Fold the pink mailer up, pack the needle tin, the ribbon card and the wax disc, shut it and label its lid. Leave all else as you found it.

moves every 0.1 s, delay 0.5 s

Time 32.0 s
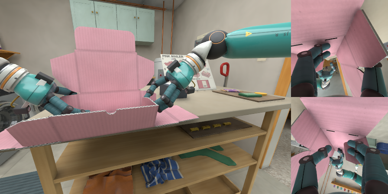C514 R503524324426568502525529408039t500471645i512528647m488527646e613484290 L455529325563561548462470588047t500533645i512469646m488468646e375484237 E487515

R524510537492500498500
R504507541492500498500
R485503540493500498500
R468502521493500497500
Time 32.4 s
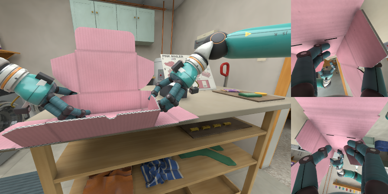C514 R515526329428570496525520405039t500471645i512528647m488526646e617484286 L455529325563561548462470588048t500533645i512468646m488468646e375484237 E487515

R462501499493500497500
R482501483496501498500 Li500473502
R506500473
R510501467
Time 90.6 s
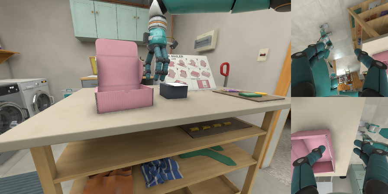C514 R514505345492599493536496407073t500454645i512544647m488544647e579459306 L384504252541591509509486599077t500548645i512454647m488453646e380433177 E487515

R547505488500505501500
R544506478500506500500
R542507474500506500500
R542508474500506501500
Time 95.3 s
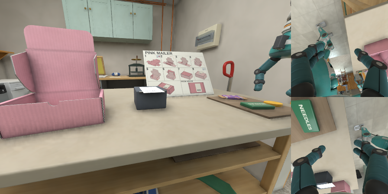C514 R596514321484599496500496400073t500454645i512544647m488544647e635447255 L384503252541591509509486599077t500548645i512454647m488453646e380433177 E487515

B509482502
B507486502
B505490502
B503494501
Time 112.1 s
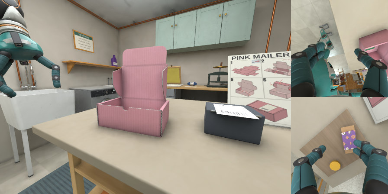C510 R656516265492599514582498557071t500455646i512543647m488543647e633461187 L427506319538591482568486572077t500548645i512454647m488453646e378435263 E526510

R503503501
R511515507
R516529512
R512538510
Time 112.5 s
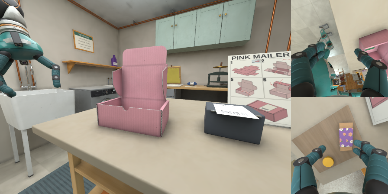C510 R657517264493599514579497561071t500455646i512543647m488543647e633461187 L427506319538591482568486572077t500548645i512454647m488453646e378435263 E526510

R506537504
R502525500
R501511500t500505500i500495500m500495500
Rt500512500i500488500m500488500
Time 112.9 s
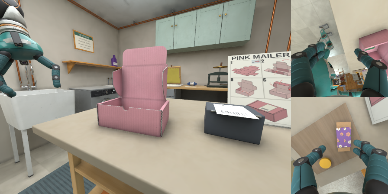C510 R661523267493599514579498561071t500455646i512543647m488543647e633465191 L427506319538591482568486572077t500548645i512454647m488453646e378435263 E526510

Ri500488500m500488500
Rt500512500i500488500m500488500
Rt500512500i500488500m500488500
Rt500500499i500500499m500488500
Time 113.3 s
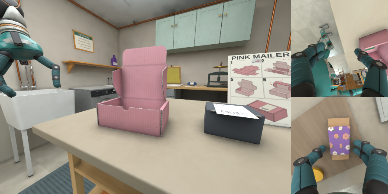C510 R663534268493599514579497561070t500456646i512543647m488543647e634470193 L427506319538591482568486572077t500548645i512454647m488453646e378435263 E526510

R500502500t500507498i500496499m500497499
Rt500514497i500492498m500493498
R499501500t500519495i500488497m500491497
R500495500t500518496
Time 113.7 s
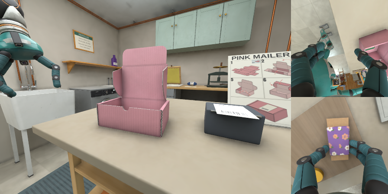C510 R663534268493599514579497561050t500465646i512532647m488532647e634470193 L427506319538591482568486572077t500548645i512454647m488453646e378435263 E526510

R500487500i500487497m500488497
R500473500
R499467500
R499479499
hold
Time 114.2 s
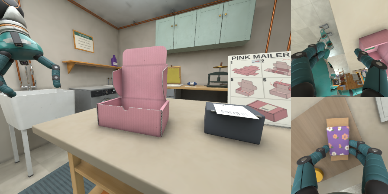C510 R663534268493599514579497561049t500466645i512532647m488532647e634469193 L427506319538591482568486572077t500548645i512454647m488453646e378435263 E526510

R501500500
hold
R495498502500502500500
R477492507500506500500
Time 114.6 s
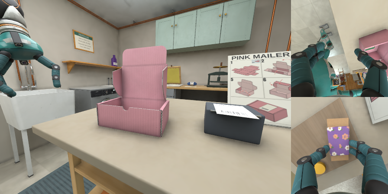C510 R663523268493599514579497561049t500466645i512532647m488532646e633466193 L427506319538591482568486572077t500548645i512454647m488453646e378435263 E526510

R461486512500511500500
R454484514500513500500
R454485514500513500500
R453485514500513501500
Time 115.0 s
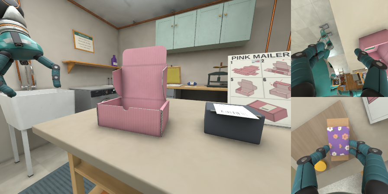C510 R662523268493599514580497560049t500466645i512532647m488532646e633465193 L427506319538591482568486572077t500548645i512454647m488453646e378435263 E526510

R453487514500513501500e499494509
R452490514500514501500e499496512
R452494514500514501500e499500516
R452497515500513500500e498501522
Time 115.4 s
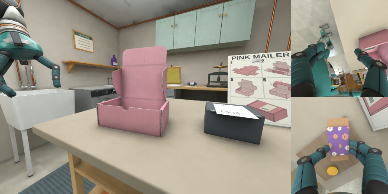C510 R646517273496599515588497547049t500466645i512532647m488532646e633462191 L427506319538591482568486572077t500548645i512454647m488453646e378435263 E526510

R452499515500513500500
R451501515500513501500
R451501515500513501500
R452500515500513501500
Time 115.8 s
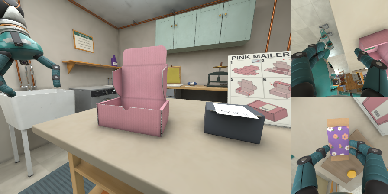C510 R625512280499599516596497528049t500466645i512532647m488532646e633461197 L427506320538591482568486572077t500548645i512454647m488453646e378435263 E526510

R451500515500514501500
R451500515499514500500
R451500515500513500500e481498541
R451500515500513500500
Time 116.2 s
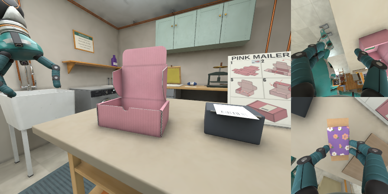C510 R603512286502599516600497509049t500466645i512532647m488532646e631463210 L427506319538591482568486572077t500548645i512454647m488453646e378435263 E526510

R451499514500513501500
R451500514500513501500
R452500515500511500500
R451500515500506500500
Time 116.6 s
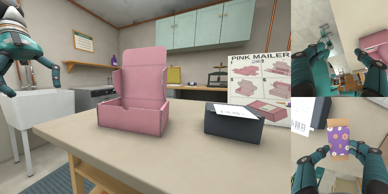C510 R581512293505599515599497488049t500466645i512532647m488532646e624464228 L427506319538591482568486572077t500548645i512454647m488453646e378435263 E526510

R451500515
R451500514
R451500515
R452500516
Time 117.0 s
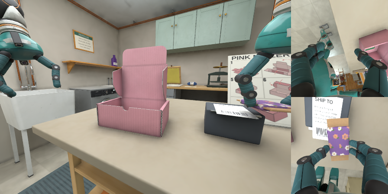C510 R560512299507599514595497469049t500466645i512532647m488532646e611463246 L427506319538591482568486572077t500548645i512454647m488453646e378435263 E526510

R452500516
R452500516
R452500517
R454500519
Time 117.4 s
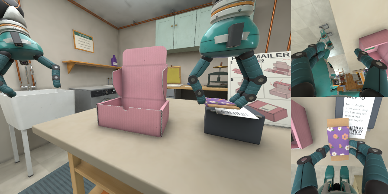C510 R538511306508599513594497466049t500466645i512532647m488532646e594463259 L427506319538591482568486572077t500548645i512454647m488453646e378435263 E526510

R457500523
R463500531
R470502537500500501500
R479513535
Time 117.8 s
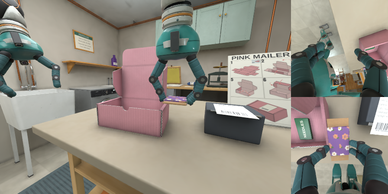C510 R516512313508599514594497466049t500466645i512532647m488532646e573462268 L427506319538591482568486572077t500548645i512454647m488453646e378435263 E526510

R486524530
R493536520
R498545508
R501537502
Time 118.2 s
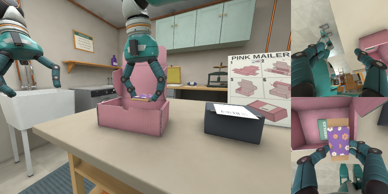C510 R499512325508599513594497466049t500466645i512532647m488532646e549461271 L427506319538591482568486572077t500548645i512454647m488453646e378435263 E526510

R501520501
R500509501
R500505500
R500504500
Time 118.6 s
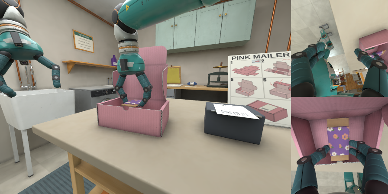C510 R493524335508599513594497466049t500466645i512532647m488532646e535469269 L427506319538591482568486572077t500548645i512454647m488453646e378435263 E526510

R500504500500500500500
hold
hold
R500500500
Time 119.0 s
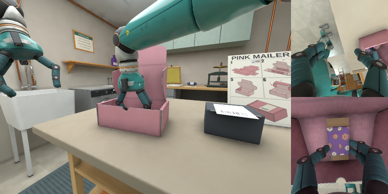C510 R493532336508599514594497466049t500466645i512532646m488532646e535472269 L427506319538591482568486572077t500548645i512454647m488453646e378435263 E526510

hold
hold
hold
R500500500
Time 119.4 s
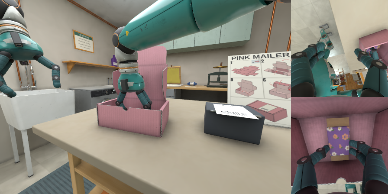C510 R493532336508599514594497466049t500466645i512532646m488532646e535472269 L427506319538591482568486572077t500548645i512454647m488453646e378435263 E526510

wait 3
Rt500513497i500489498m500490498
Rt500505499i500496499m500496499
Rt500499500i500501500m500501500
Rt500498500i500502500m500502500
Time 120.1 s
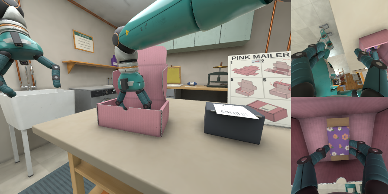C510 R493532336508599514594497466051t500465645i512533646m488533646e535472269 L427506319538591482568486572077t500548645i512454647m488453646e378435263 E526510

Rt500497500i500503500m500503500
Rt500496500i500504500m500504500
hold
Ri500503500m500503500
R500498500t500497500i500504500m500504500
R500481500t500495500i500506500m500506500
R501462499
R504455491
R508460481
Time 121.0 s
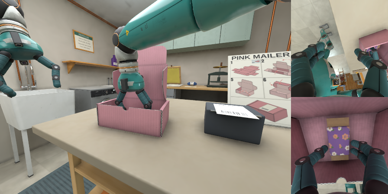C510 R493532336508599514594497466060t500461645i512537646m488537646e536472269 L427506319538591482568486572077t500548645i512454647m488453646e378435263 E526510

R515474472
R520490466
R528498465
R538500469
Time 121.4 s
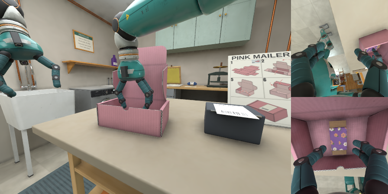C510 R494518334508599514594497466069t500456645i512542646m488542646e539464270 L427506319538591482568486572077t500548645i512454647m488453646e378435263 E526510

R545501474499503500500
R548501479499507501500
R549501480500512503500
R549502479500518504500
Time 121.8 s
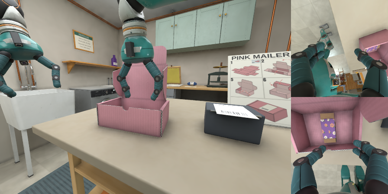C510 R503511320508599515594498466069t500456645i512542646m488543646e560460270 L427506319538591482568486572077t500548645i512454647m488453646e378435263 E526510

R548502478500521504500
R547502477500522504500
R547502475500522504500
R547502474500521504500
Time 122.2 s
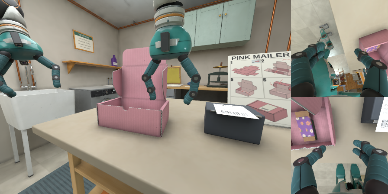C510 R523511310507599515590500456069t500456645i512542646m488543646e584461264 L427506319538591482568486572077t500548645i512454647m488453646e378435263 E526510

R546502474500521505500
R546502474500522505500
R546502474500522504500
R546502474500521504500
